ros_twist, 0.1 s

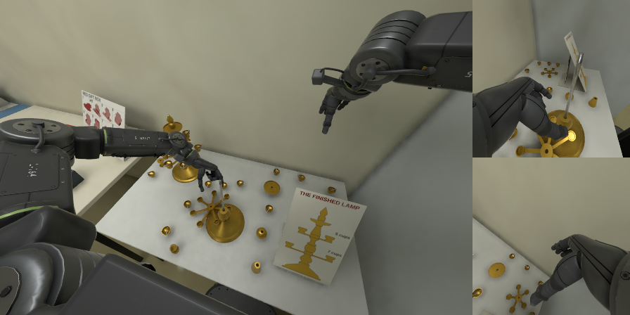R 556 -82 1206, 0 0 -100, 100 0 0, 81, tips 13 -10 103, 18 89 104, 3 90 105, -11 90 102, -24 88 86. L 415 215 947, -53 -36 -77, -61 79 6, 41, tips 13 -3 104, 12 -75 106, 5 -37 63, -9 -34 56, -18 -33 50. Base. Camera 131 27 1439, 66 22 -72, 32 -95 0

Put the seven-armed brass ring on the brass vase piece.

right_twist: {linear: {x: 0.000, y: 0.000, z: 0.000}, angular: {x: 0.00, y: 0.00, z: 0.00}}
right_gripper: {position: 0.081}
right_thumb: {thumb_x: 0.000, thumb_y: 0.000, thumb_z: 0.000}
right_index: {index_x: 0.000, index_y: 0.000, index_z: 0.000}
right_middle: {middle_x: 0.000, middle_y: 0.000, middle_z: 0.000}
right_ring: {ring_x: 0.000, ring_y: 0.000, ring_z: 0.000}
right_little: {little_x: 0.000, little_y: 0.000, little_z: 0.000}
left_twist: {linear: {x: 0.012, y: 0.093, z: -0.199}, angular: {x: -0.02, y: -0.10, z: 0.69}}
left_gripper: {position: 0.041}
left_thumb: {thumb_x: 0.000, thumb_y: 0.000, thumb_z: 0.000}
left_index: {index_x: 0.000, index_y: 0.000, index_z: 0.000}
left_middle: {middle_x: 0.000, middle_y: 0.000, middle_z: 0.000}
left_ring: {ring_x: 0.000, ring_y: 0.000, ring_z: 0.000}
left_little: {little_x: 0.000, little_y: 0.000, little_z: 0.000}
cmd_vel: {linear: {x: 0.000, y: 0.000}, angular: {z: 0.00}}
